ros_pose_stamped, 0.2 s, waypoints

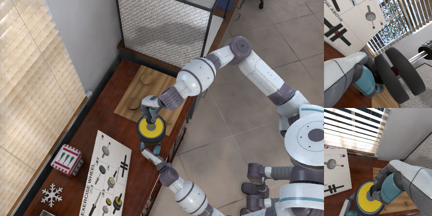R 856 -97 297, -2 23 -97, 78 -60 -16, 21, tips 22 37 153, 34 76 154, 8 80 154. L 850 -83 77, 10 -99 1, -99 -10 0, 27, tips 22 -34 153, 28 -81 154, 7 -82 154. Base. Camera 710 510 1599, 7 -46 -89, -98 -18 2
right_pose: {position: {x: 0.8560, y: -0.0970, z: 0.2975}, orientation: {x: -0.895, y: -0.432, z: -0.039, w: 0.107}}
right_gripper: {position: 0.0209}
right_thumb: {thumb_x: 0.0221, thumb_y: 0.0366, thumb_z: 0.1530}
right_index: {index_x: 0.0345, index_y: 0.0757, index_z: 0.1537}
right_middle: {middle_x: 0.0080, middle_y: 0.0800, middle_z: 0.1544}
left_pose: {position: {x: 0.8497, y: -0.0834, z: 0.0767}, orientation: {x: 0.523, y: -0.471, z: 0.527, w: 0.477}}
left_gripper: {position: 0.0269}
left_thumb: {thumb_x: 0.0223, thumb_y: -0.0339, thumb_z: 0.1533}
left_index: {index_x: 0.0283, index_y: -0.0809, index_z: 0.1542}
left_middle: {middle_x: 0.0069, middle_y: -0.0815, middle_z: 0.1539}
base: {forward: 0.0000, left: 0.0000, turn_left: 0.000}

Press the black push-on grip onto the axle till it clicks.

right_pose: {position: {x: 0.8547, y: -0.0955, z: 0.2935}, orientation: {x: -0.895, y: -0.432, z: -0.039, w: 0.107}}
right_gripper: {position: 0.0059}
right_thumb: {thumb_x: 0.0260, thumb_y: 0.0743, thumb_z: 0.1380}
right_index: {index_x: 0.0313, index_y: 0.0592, index_z: 0.1472}
right_middle: {middle_x: 0.0074, middle_y: 0.0603, middle_z: 0.1455}
left_pose: {position: {x: 0.8498, y: -0.0833, z: 0.0762}, orientation: {x: 0.524, y: -0.470, z: 0.526, w: 0.478}}
left_gripper: {position: 0.0125}
left_thumb: {thumb_x: 0.0278, thumb_y: -0.0729, thumb_z: 0.1383}
left_index: {index_x: 0.0294, index_y: -0.0541, index_z: 0.1436}
left_middle: {middle_x: 0.0064, middle_y: -0.0700, middle_z: 0.1500}
base: {forward: 0.0001, left: 0.0000, turn_left: 0.000}
